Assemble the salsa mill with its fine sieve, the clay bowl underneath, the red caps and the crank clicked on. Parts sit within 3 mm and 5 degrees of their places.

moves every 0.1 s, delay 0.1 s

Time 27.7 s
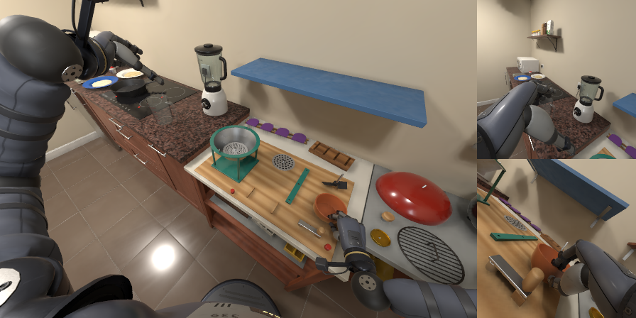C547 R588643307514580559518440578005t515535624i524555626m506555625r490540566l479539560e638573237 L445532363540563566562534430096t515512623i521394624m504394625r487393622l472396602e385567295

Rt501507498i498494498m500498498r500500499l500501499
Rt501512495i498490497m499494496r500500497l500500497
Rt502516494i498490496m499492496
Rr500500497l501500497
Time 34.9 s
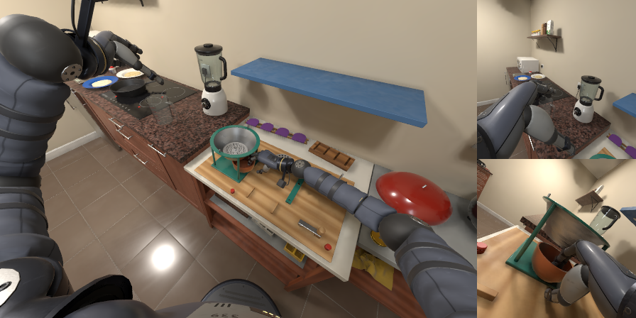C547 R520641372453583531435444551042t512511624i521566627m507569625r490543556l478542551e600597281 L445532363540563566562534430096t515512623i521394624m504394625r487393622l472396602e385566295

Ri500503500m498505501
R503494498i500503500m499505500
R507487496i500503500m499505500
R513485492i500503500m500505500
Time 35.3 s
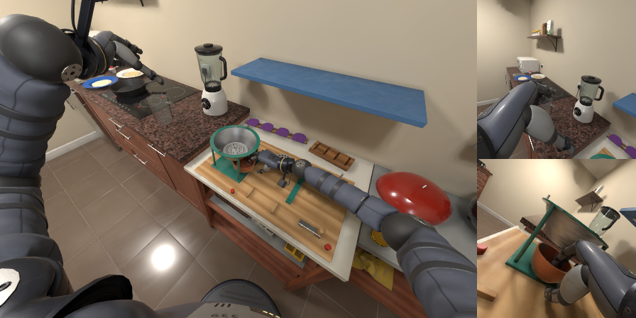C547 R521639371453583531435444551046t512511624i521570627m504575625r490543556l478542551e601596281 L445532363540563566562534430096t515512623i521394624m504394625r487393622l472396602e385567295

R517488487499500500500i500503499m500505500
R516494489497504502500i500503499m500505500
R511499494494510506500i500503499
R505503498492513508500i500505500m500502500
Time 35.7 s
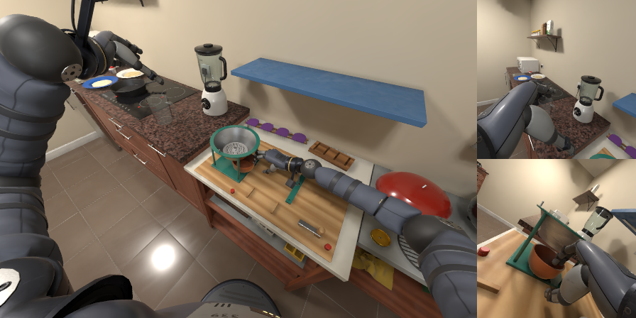C547 R527635367453583531439444556051t512511624i521573626m504581625r490543556l478542551e609592278 L445532363540563566562534430096t515512623i521394624m504394625r487393622l472396602e385567295

R502504499492514508500i500506500
R501504499492515508500i500506500
R502504500492515508500i500505500
R501504500492515508500
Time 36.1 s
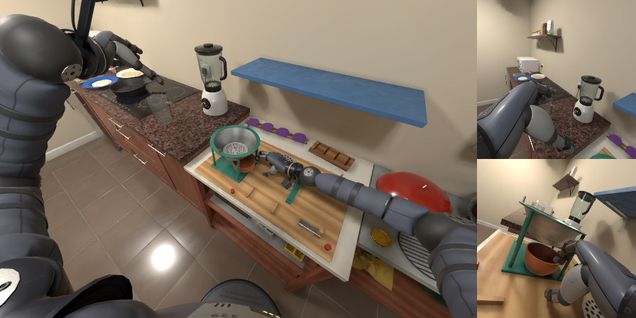C547 R528637367449580532459446573055t512511624i521580626m504583625r490543556l478542551e612588277 L445532363540563566562534430096t515512623i521394624m504394625r487393622l472396602e385567295

R500504500491515508500
R499504501491515508500e497483512
R499504501492514508500e495487511
R499503501492514508500e495491509
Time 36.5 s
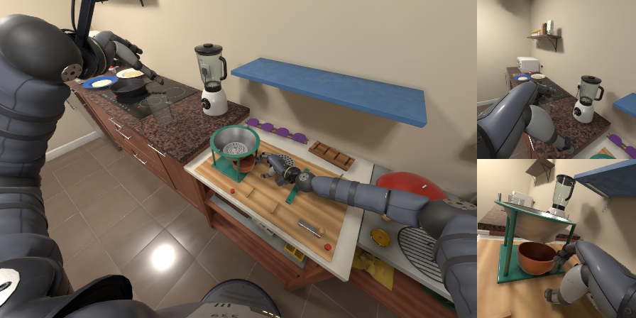C547 R528639367447578533484452586056t512511624i521582626m504583625r490543556l478542551e612581282 L445532363540563566562534430096t515512623i521394624m504394625r487393622l472396602e385567295

R498503501492515508500
R497503500491515507500
R498503501491514507500
R497502501492514508500
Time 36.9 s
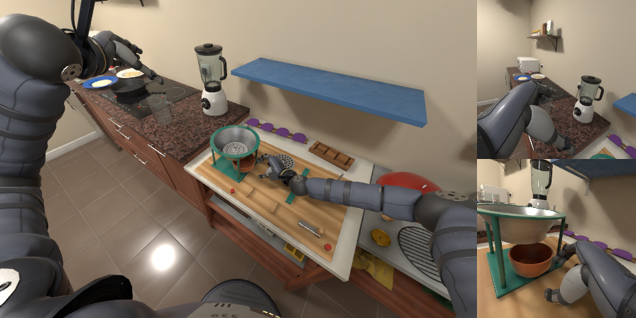C547 R527640368445576535508463593056t512511624i521582626m504583625r490543556l478542551e610578285 L445532363540563566562534430096t515512623i521394624m504394625r487393622l472396602e385566295

R497503501492515508500
R497502501492515508500
R497502501492515508500
R497502501491515508500e491501506
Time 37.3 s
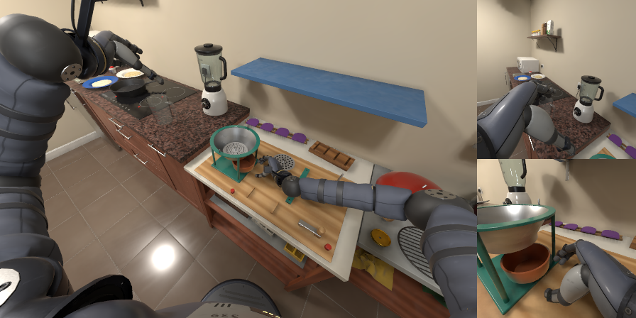C547 R526641368444573538532477592056t512511624i521582626m504583625r490543556l478542551e607580287 L445532363540563566562534430096t515512623i521394624m504394625r487393622l472396602e385566295

R497502501491514508500
R496501501492514508500
R497502501492514507500
R495502503494511506500
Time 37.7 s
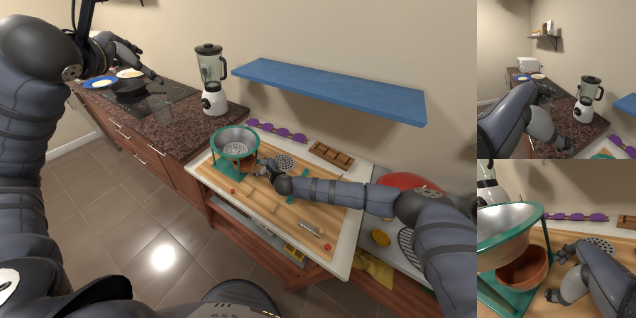C547 R525642369444572541553494584056t512511624i521582626m504583625r490543556l478542551e603581289 L445532363540563566562534430096t515512623i521394624m504394625r487393622l472396602e385567295

R493503505496507504500e489502506
R494502503e492500505
Re496499503
R500500500
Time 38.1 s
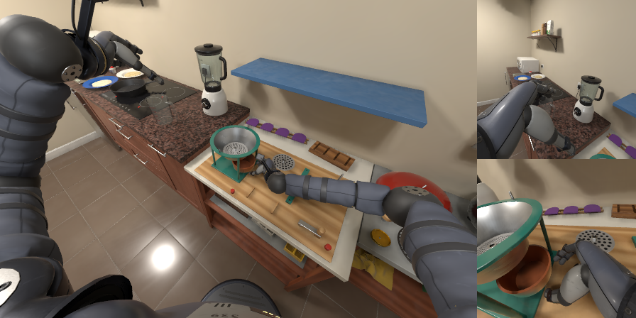C547 R523643370444571542561501580056t512511624i521582626m504583625r490543556l478542551e599583291 L445532363540563566562534430096t515512623i521394624m504394625r487393622l472396602e385567295

hold
hold
R497500504
R493500510501500501500
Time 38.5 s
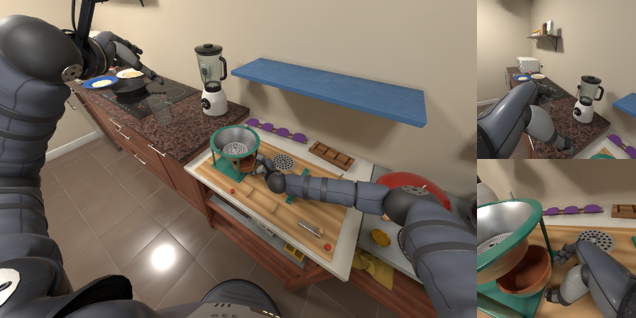C547 R522643370444571542560500580056t512511624i521582626m504583625r490543556l478542551e599582291 L445532363540563566562534430096t515512623i521394624m504394625r487393622l472396602e385567295

R489500512
R488500510500500500500
R487499509
R487499509t502500500
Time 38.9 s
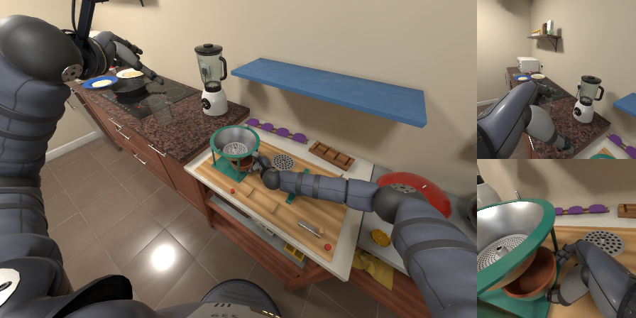C547 R518643375443571542560500580057t511511624i521583626m504583625r490543556l478542551e594583293 L445532363540563566562534430096t515512623i521394624m504394625r487393622l472396602e385567295

R487500509i501501499e485499507
R487500508t503501500e486498507
R492499505
Rt503501501
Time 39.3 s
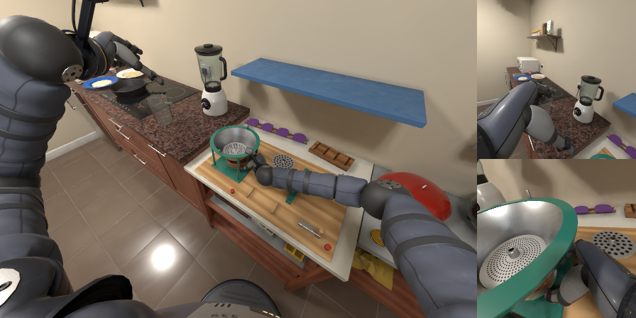C547 R512643378443571542560500580057t513511624i521584625m504583625r490543556l478542551e588583296 L445532363540563566562534430096t515512623i521394624m504394625r487393622l472396602e385566295

Ri500499501
R500500500t503501501
R500500500t502500500
hold
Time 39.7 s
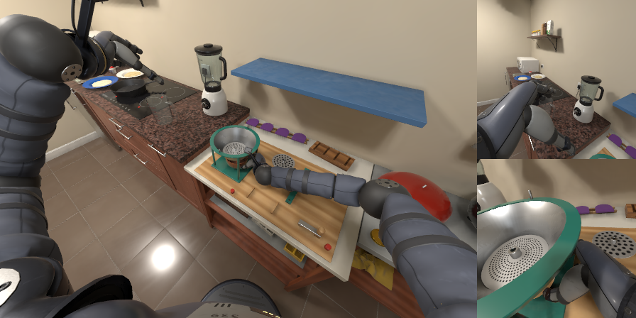C547 R512643379443571543560500580057t515511625i521583626m504583625r490543556l478542551e587583296 L445532363540563566562534430096t515512623i521394624m504394625r487393622l472396602e385567295

Rt501499499
R499500500t501499499
R498500500t499499499
R497500499t497500500
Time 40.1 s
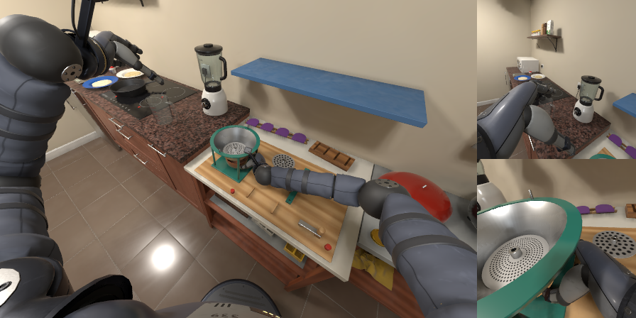C547 R512643379443571543560500580058t516510624i521583626m504583625r490543556l478542551e587583296 L445532363540563566562534430096t515512623i521394624m504394625r487393622l472396602e385567295

R497500499t496501500i499500500
R497500499i499500499
hold
hold
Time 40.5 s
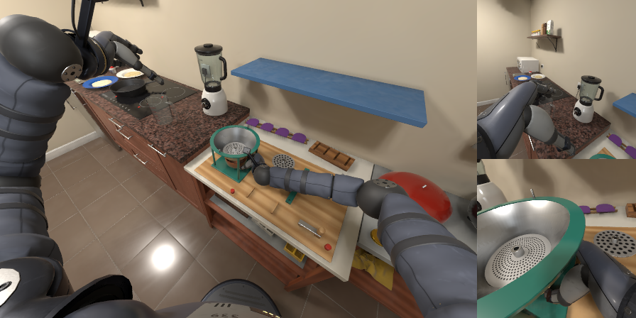C547 R511643378443571543560500580057t512511624i520583625m504583625r490543556l478542551e587584297 L445532363540563566562534430096t515512623i521394624m504394625r487393622l472396602e385567295

Ri501499500
R499500500
R498500501500500499500
Ri500499501
R499499500i500498501
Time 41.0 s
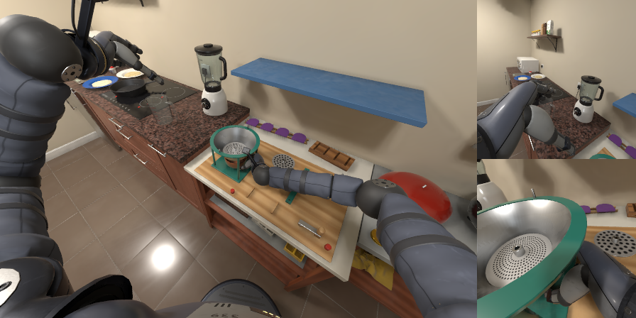C547 R510643378444571543560500580057t512511624i521583625m504583625r490543556l478542551e586584297 L445532363540563566562534430096t515512623i521394624m504394625r487393622l472396602e385567295

Ri500497501
hold
R500500500
Ri500501499
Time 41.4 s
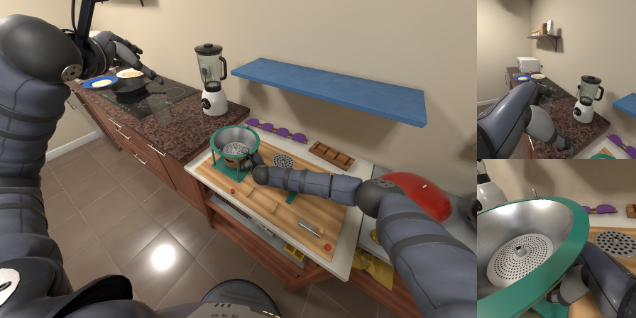C547 R510643379444571543560500580056t512511624i521581626m504583625r490543556l478542551e586583297 L445532363540563566562534430096t515512623i521394624m504394625r487393622l472396602e385567295

Ri500503499
R505499496i500502499
R513498491i500501500
R523496486e525496491
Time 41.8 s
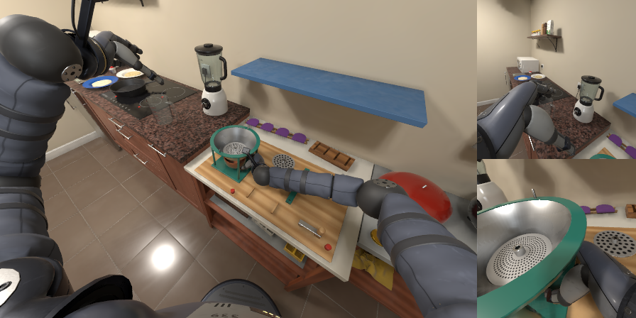C547 R512642377444571543560500580057t512511624i521583625m504583625r490543556l478542551e587583296 L445532363540563566562534430096t515512623i521394624m504394625r487393622l472396602e385567295

R528495482e531495487
R527495483e529494487
R521497486500500501500e522495489
R512498492
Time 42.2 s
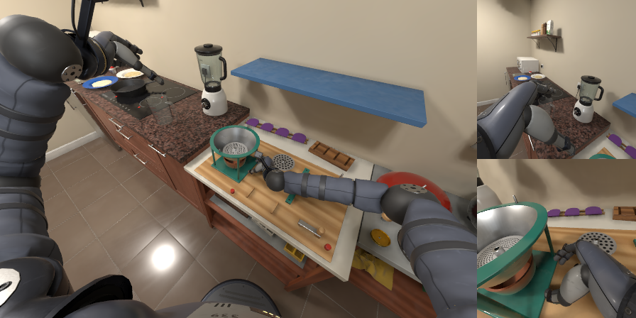C547 R522641371444571543561500580057t512511624i521583625m504583625r490543556l478542551e598582292 L445532363540563566562534430096t515512623i521394624m504394625r487393622l472396602e385567295

hold
hold
hold
hold
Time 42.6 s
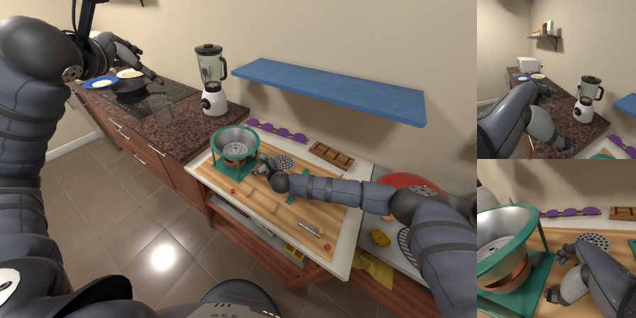C547 R524640369444571543560500580057t512511624i521583625m504583625r490543556l478542551e601581290 L445533363540563566562534430096t515512623i521394624m504394625r487393622l472396602e385567294

Rt500499501i500502501m500498499
Rt500493501i498508501m500484493
Rt502488501i496512500m500470478r500499502l500499501
Rt503484500i495517498m501467463r500498506l501499503
Rt503485498i496512498m502479463r500498508l500499505
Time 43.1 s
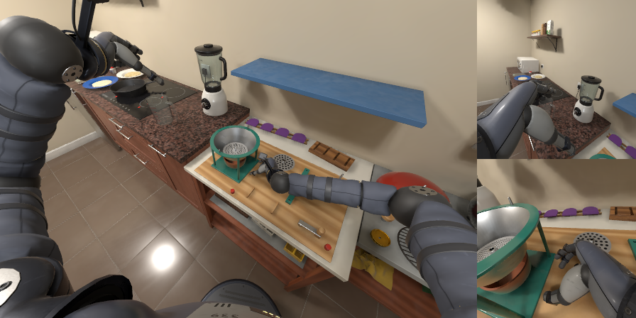C547 R524640369444571543560500580059t512504625i519591626m504564616r490543557l478541551e601581290 L445533363540563566562534430096t515512623i521394624m504394625r487393622l472396602e385567295

Rt501489498i498506499l501498506
Ri499504499m501497490r500499504
Rm500499494r500500502l501499503
Rt500503501i500499500m500501495l500500502
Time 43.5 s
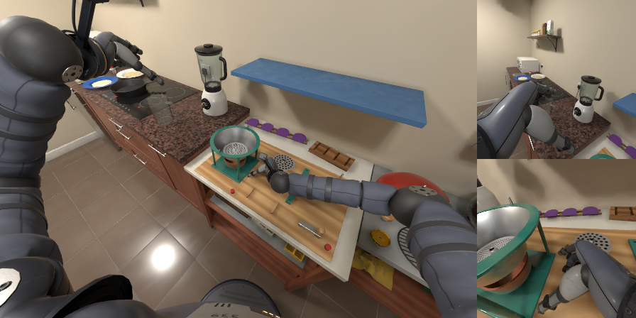C547 R524640369444571543560500580071t515488623i515604624m506543579r490540565l479539558e601581290 L445533363540563566562534430096t515512623i521394624m504394625r487393622l472396602e385567295

R506498498500499499500t500511501i500490501m500501497
R514495496499498498500t500516501i500489501
R525491494499498497500i500486500
R533489492498497496500t500511500i500486501e527479488
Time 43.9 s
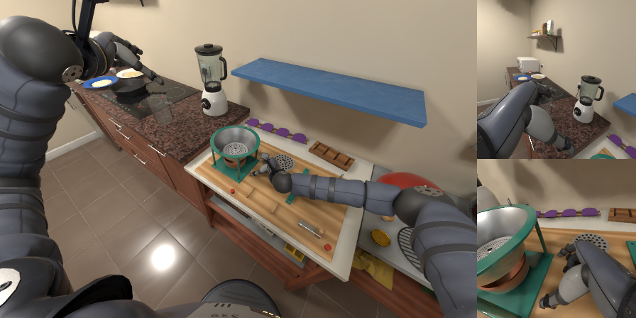C547 R527640369444572542559500580056t515499625i515596625m506544574r490540566l479539559e604580289 L445533363540563566562534430096t515512623i521394624m504394625r487393622l472396602e385567294

R539487490497496495500t500514500i500486500e529474486
R542486489496495494500t500514500i500487500e530473482
R544486489496495494500t500512500i500488500e530471479
R545485489497495494500t500508500i500495500
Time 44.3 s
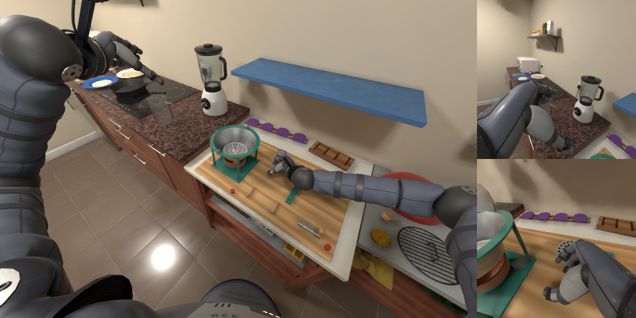C547 R543634364447577536555499583031t515515624i515578625m506544574r490540566l479539559e616570283 L445532363540563566562534430096t515512623i521394624m504394625r487393622l472396602e385567295

R546486488497495493500t500501500i500496500
R546487488496495493500t501502500
R546488489496495493500t501502499i500495499e519473476
R546489489496495493500t500501500i500499500e517473476
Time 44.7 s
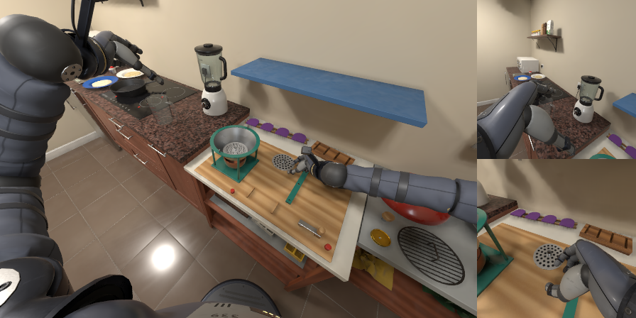C547 R563629359453583528549498587022t515521625i515572625m506543574r490540566l479539559e627559272 L445532363540563566562534430096t515512623i521394624m504394625r487393622l472396602e385567295

R546491489496495493500t500504499i500496499e514476476 Le500500500
R547493490496495494500t500499500i500501500e512479476
R548494490496495494500t500504500i500496500e511487476
R548496491496495493500t500499501i500502501e511498475
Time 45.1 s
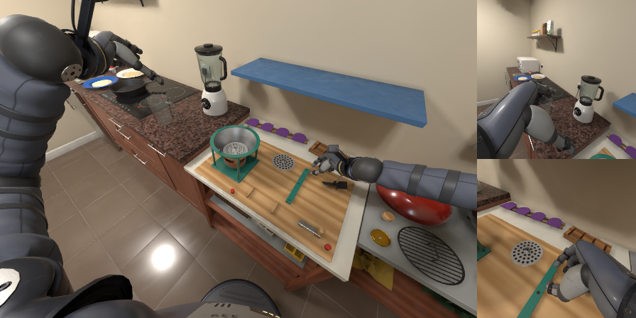C547 R583625354459589520542498591017t515524624i515569625m506543574r490540566l479539559e633549262 L444532363540563566562534430096t515512623i521394624m504394625r487393622l472396602e385566295

R546501492497495493500
R545507492497495494500e506504484
R542511495498496495500e504505489
R537516497498498497500
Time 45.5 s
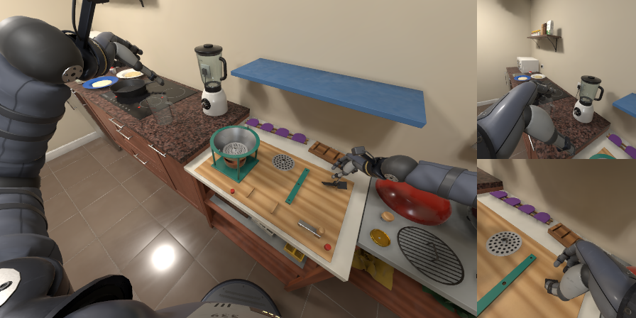C547 R603625351466593513535499594019t515523625i516570626m506544574r490540566l479539559e637549253 L444532363540563566562535430096t515512623i521394624m504394625r487393622l472396602e385567295

R527517499499499498500
R518516501
R509511501
hold
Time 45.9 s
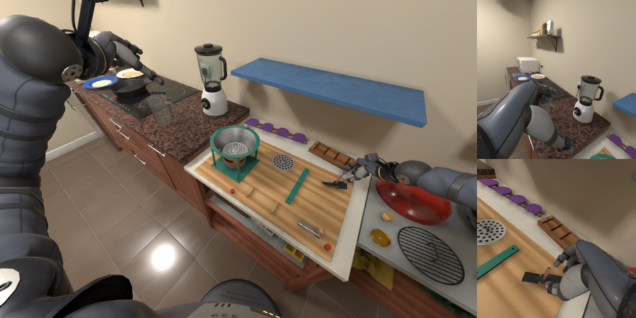C547 R615632350469594511533500594019t515523625i516570626m506544574r490540566l479539559e637551251 L445532363540563566562534430096t515512623i521394624m504394625r487393622l472396602e385567295

R500500500
hold
R500500500
R498506501
R495514502
